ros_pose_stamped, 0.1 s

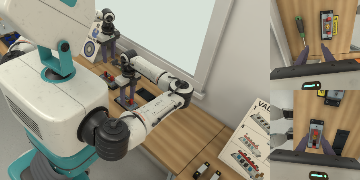R 426 24 38, 0 0 -100, 99 -11 -1, 51. L 567 294 94, 0 0 -100, -100 4 0, 52. Base. Camera -213 -504 844, 60 45 -66, 64 -77 6
right_pose: {position: {x: 0.4257, y: 0.0237, z: 0.0375}, orientation: {x: -0.746, y: -0.666, z: 0.000, w: 0.003}}
right_gripper: {position: 0.0515}
left_pose: {position: {x: 0.5673, y: 0.2940, z: 0.0939}, orientation: {x: 0.692, y: -0.722, z: 0.002, w: 0.001}}
left_gripper: {position: 0.0524}
base: {forward: 0.0000, left: 0.0000, turn_left: 0.000}

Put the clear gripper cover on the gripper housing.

right_pose: {position: {x: 0.4256, y: 0.0238, z: 0.0375}, orientation: {x: -0.744, y: -0.668, z: 0.000, w: 0.002}}
right_gripper: {position: 0.0657}
left_pose: {position: {x: 0.5674, y: 0.2938, z: 0.0937}, orientation: {x: 0.692, y: -0.722, z: 0.002, w: 0.001}}
